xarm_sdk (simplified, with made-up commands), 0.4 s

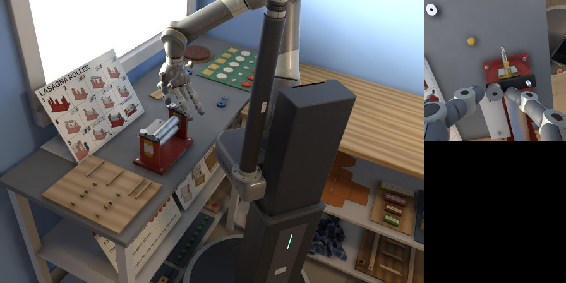R 415 238 1028, 2 1 -100, -91 -41 -3, 31, tips 0 -28 176, 30 125 157, 0 26 178, -30 125 157. Base. Camera -822 657 1870, 71 -35 -62, -38 -92 8
arm.set_servo_cartesian([414.5, 237.8, 1028.4, -178.5, 0.0, -65.6])
arm.set_gripper_position(173)
arm.move_thumb(0.0, -28.5, 175.6)
arm.move_index(30.3, 125.0, 156.8)
arm.move_middle(0.0, 25.8, 177.8)
arm.move_ring(-30.3, 124.5, 156.9)
base.move(0.0, 0.0, 0.0)

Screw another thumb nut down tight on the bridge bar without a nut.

arm.set_servo_cartesian([414.9, 237.7, 1028.1, -178.5, 0.0, -76.7])
arm.set_gripper_position(101)
arm.move_thumb(0.0, -21.7, 175.5)
arm.move_index(30.3, 124.9, 156.9)
arm.move_middle(0.0, 18.8, 177.8)
arm.move_ring(-30.3, 124.3, 157.3)
